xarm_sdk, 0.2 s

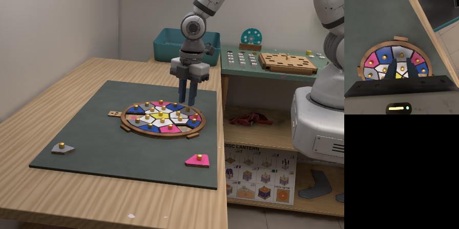R 485 79 61, 0 0 -100, -92 39 -1, 24. Camera 269 1085 447, 23 -89 -39, -96 -28 7
arm.set_servo_cartesian([485.0, 78.9, 60.6, -179.7, 0.0, -112.7])
arm.set_gripper_position(188)

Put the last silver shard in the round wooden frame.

arm.set_servo_cartesian([512.7, 120.0, 69.4, -179.0, -0.3, -100.7])
arm.set_gripper_position(250)
